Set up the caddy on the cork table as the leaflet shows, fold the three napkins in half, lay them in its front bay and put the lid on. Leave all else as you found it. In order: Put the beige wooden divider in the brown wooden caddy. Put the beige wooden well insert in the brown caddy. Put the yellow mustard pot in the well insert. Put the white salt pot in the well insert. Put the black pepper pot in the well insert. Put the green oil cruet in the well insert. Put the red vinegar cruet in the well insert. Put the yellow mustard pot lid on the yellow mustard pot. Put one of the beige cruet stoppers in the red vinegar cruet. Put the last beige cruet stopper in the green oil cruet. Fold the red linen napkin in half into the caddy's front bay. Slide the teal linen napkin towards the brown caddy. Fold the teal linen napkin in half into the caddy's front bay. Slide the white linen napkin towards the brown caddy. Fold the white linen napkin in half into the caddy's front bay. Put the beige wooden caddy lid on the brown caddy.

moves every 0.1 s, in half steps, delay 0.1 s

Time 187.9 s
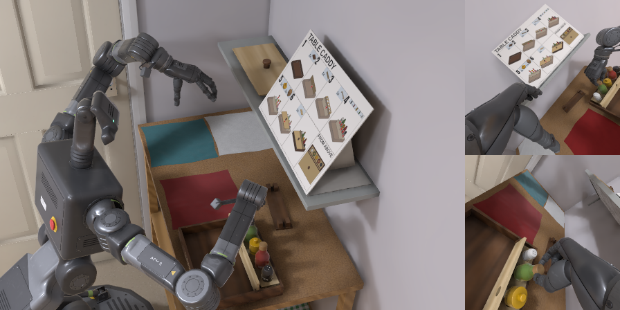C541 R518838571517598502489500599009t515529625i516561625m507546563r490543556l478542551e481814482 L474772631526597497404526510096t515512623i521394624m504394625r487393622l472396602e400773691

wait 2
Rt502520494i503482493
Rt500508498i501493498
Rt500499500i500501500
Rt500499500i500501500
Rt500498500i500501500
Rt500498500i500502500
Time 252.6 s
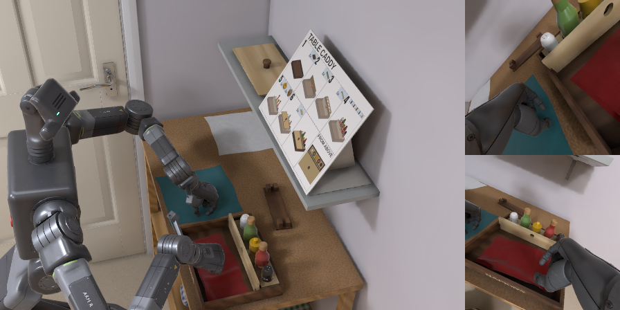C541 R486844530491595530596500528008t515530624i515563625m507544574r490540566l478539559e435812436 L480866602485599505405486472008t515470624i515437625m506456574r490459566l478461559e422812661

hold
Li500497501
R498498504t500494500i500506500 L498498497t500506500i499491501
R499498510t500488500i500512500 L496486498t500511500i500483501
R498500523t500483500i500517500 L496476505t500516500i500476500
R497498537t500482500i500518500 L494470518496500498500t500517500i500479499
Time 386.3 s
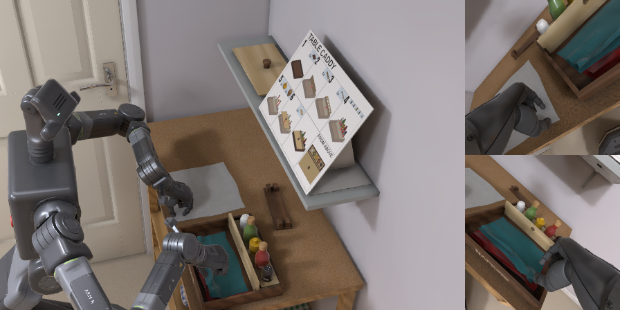C541 R488845524496600508588500548008t515530624i515564625m506543574r490540566l479539559e437808436 L460866600486599505405488472009t515470624i515435626m506456575r490460566l479461559e415820665

L494502494
Li500503500
hold
hold
R499498506t500496500i500503500 L498490501t500503500i500498500
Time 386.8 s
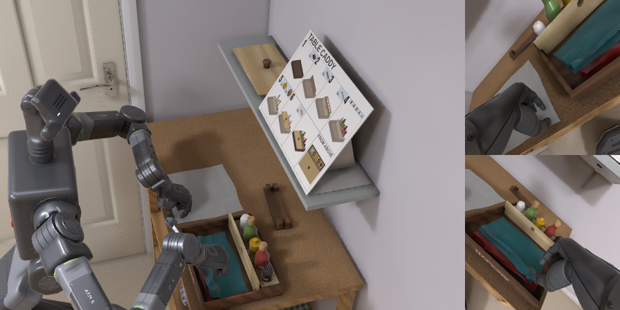C541 R488845524496600508588500548008t515530624i515564625m506543574r490540566l479539559e437808436 L459866599485599505405487472009t515470624i515437626m506457575r490460566l479461559e415820665

R498498513t500491500i500508500 L497480502t500508500i500492499e508476505
R497498525t500492500 L501472509i500490499e508460514
R497498537499500498500 L504472521499502498500i500493500
R495498553 L505474535498504497500
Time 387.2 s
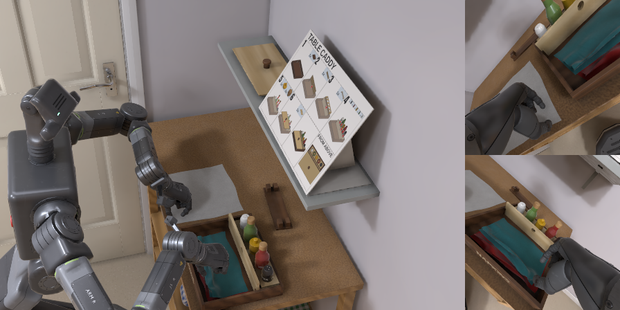C541 R488845526496600508588500547020t515522624i515571625m506544574r490540566l479539559e440810439 L459863600485599505405487472019t515477624i515430625m506457575r490460566l479461559e416814666

R494498567 L508476547497506495500
R492496582501498497500 L509480560497508495500
R491498592 L512484568496510493500
R492498601500498496500 L512488577496510490500
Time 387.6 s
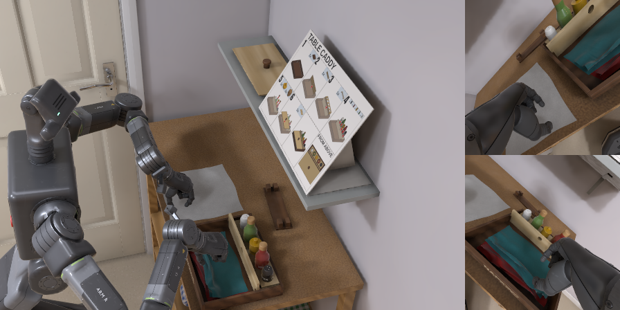C541 R487845540497600508588499548021t515522624i515572625m506544574r490540566l479539559e450819452 L461859609488599504403489477021t515478624i515428625m506457575r490460566l479461559e408810675

R491498607e560532604 L513490581496510490500
R491498607498500497500e555524607 L514496583496510490500
R493496606498500497500e548518607 L513498581495510492500
R492498604e539516608 L514498579495510492500e424490533
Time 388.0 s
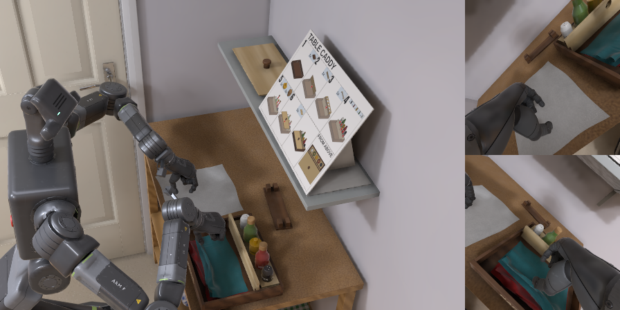C541 R486845558498600507587498549021t515522624i515572625m506544574r490540566l479539559e459823468 L463857622493600502402494483021t515478624i515428625m506457575r490460566l479461559e396806683

R491500607501498497500e531512608 L514498579495510492500
R491504602501498497500 L512500573496510490500
R492504597500498496500 L512502568497508492500
R493508591 L509504560497508492500
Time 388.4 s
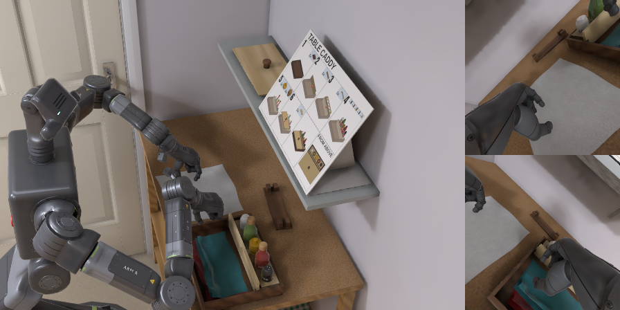C541 R485845578500600506587497549021t515522624i515572625m506544574r490540566l479539559e465826488 L466858638499600499401499490021t515478624i515428625m506457575r490460566l479461559e383804688

R493512587 L510504555497506492500
R493518580501500497500 L507506545499506494500
R495522571 L507506534498504497500
R496528561501498497500 L504510521
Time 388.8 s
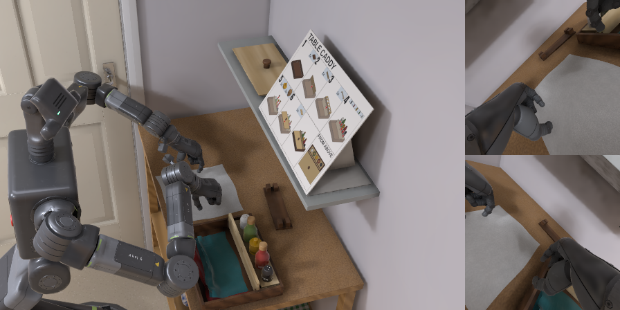C541 R483848598501600506587496550021t515522624i515572625m506544574r490540566l479539559e465827509 L469859650504600497400504495021t515478624i515428625m506457575r490460566l479461559e375802690

R495534553e491506543 L501510513499502498500
R495540541 L500512504
R496540528 L498512501
R497540518 L498512497
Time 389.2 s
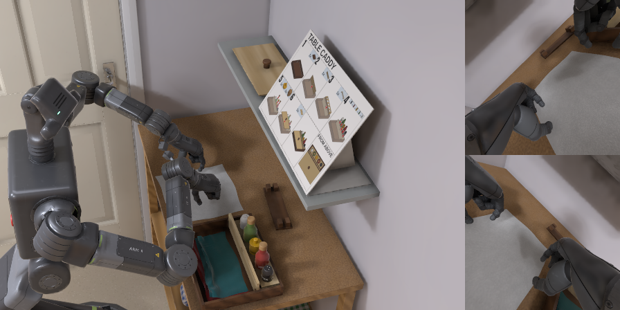C541 R483856608502600506586495550021t515522624i515572625m506544574r490540566l479539559e463829516 L469862653505600496400504496021t515478624i515428625m506457575r490460566l479461559e374802690

R499538510501500497500 L498512497
R498534504 L500512496
R497532499 L499514498
R499522498 L499512498
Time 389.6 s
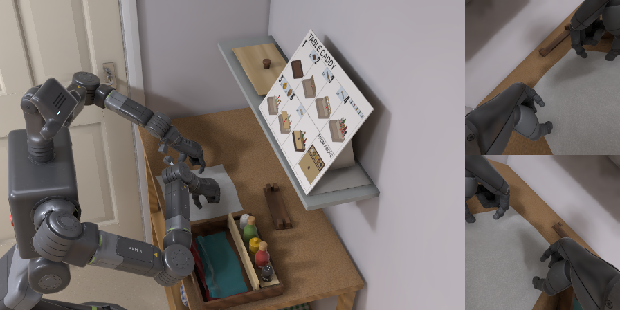C541 R482863610503600505586495551021t515522624i515572625m506544574r490540566l479539559e461832516 L469865652505600496400504496021t515478624i515428625m506457575r490460566l479461559e374803690

R501516497 L499508498
hold
hold
R499498498
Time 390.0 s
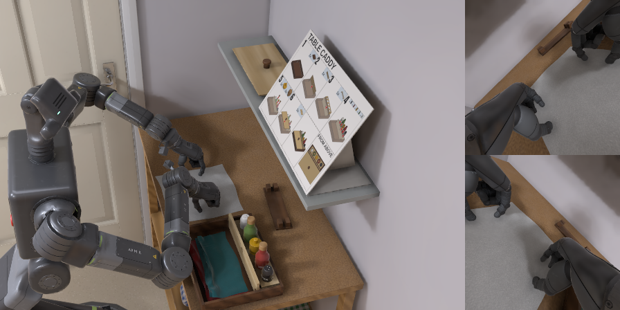C541 R483866610503600506586494550021t515522624i515572625m506544574r490540566l479539559e460833516 L469866653505600496400504496021t515478624i515428625m506457575r490460566l479461559e374804690

hold
hold
hold
R498498497
hold
R499498494
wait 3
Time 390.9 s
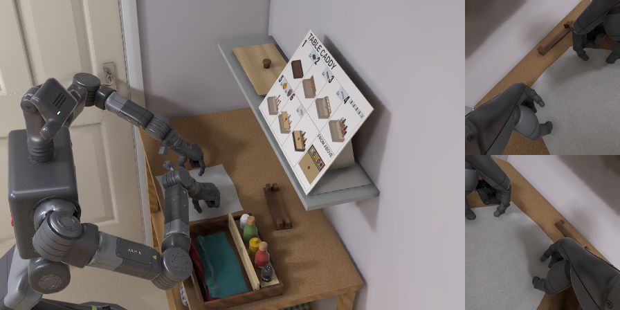C541 R482866610503600506586494551021t515522624i515572625m506544574r490540566l479539559e460833516 L469866653505600496400504496021t515478624i515428625m506457575r490460566l479461559e374804690

hold
R499500498 L499500498501500497500
R499502498 L498500497501500494500
R499504498 L496502498t500500501
L496502498501500497500
L499502498
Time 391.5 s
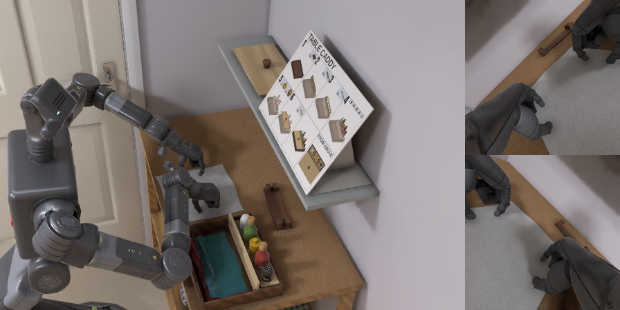C541 R482867610503600506586494550021t515522624i515572625m506544574r490540566l479539559e460833516 L469866652507600497400507496021t515478625i515428625m506457575r490460566l479461559e373804690

hold
R503502501 L503504501
R507502500 L506502501t501501500
R510502501 L510502501
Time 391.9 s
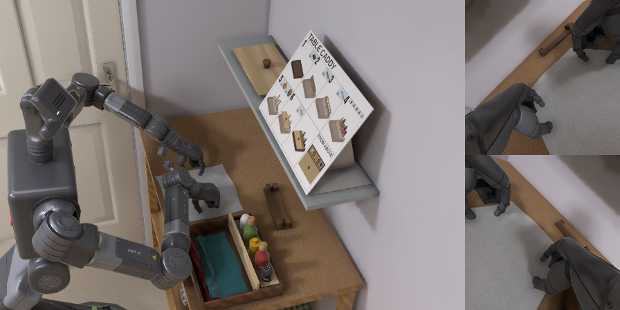C541 R483867610503600506586495550022t515521624i515572625m506544574r490540566l479539559e460833516 L469866653507600497400507496022t515479625i515428625m506457575r490460566l479461559e374804690

R513502502 L513502502t500500499
R515502502t500503500 L514502503
R517502501 L515500502t499496499
R517500501t500506499 L515500502t499495499
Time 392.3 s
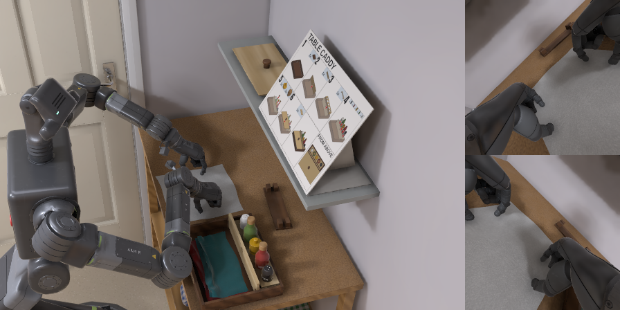C541 R485866611503600506586495551026t515517625i515572625m506544574r490540566l479539559e461833517 L471866653507600497400507496025t516482625i515428625m506457575r490460566l479461559e375804689

R515502502t500507499 L515500502
R513500502t500507499 L511500503t499495499
R509500499 L508500502t499495500
Rt499505499
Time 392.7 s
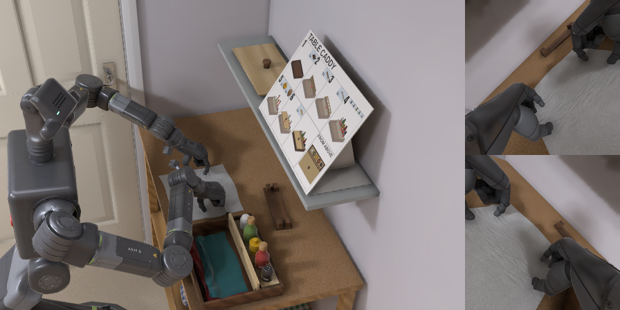C541 R487867611503600505586495550021t516522624i515572625m506544574r490540566l479539559e461832517 L474866654507600497400507496022t515479624i515428625m506457575r490460566l479461559e377805689

R502500499
Rt499502500 L501500497
Rt500499500 L501500497502500499500
Rt500499501
